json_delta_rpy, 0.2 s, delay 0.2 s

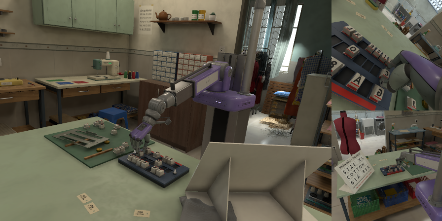R 749 113 41, 0 0 -100, 99 11 0, 8, tips 15 28 122, 15 68 123, 7 33 75, -8 29 69, -18 30 61. Base. Camera 1357 857 518, -68 -68 -27, -72 69 8

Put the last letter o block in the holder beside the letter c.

{"arm": {"grip": 0.13, "thumb": {"thumb_x": -0.2, "thumb_y": -3.3, "thumb_z": 0.0}, "middle": {"middle_x": 0.0, "middle_y": 2.1, "middle_z": 8.2}, "ring": {"ring_x": -1.0, "ring_y": 2.0, "ring_z": 5.1}, "little": {"little_x": -0.3, "little_y": 0.9, "little_z": 1.5}}}
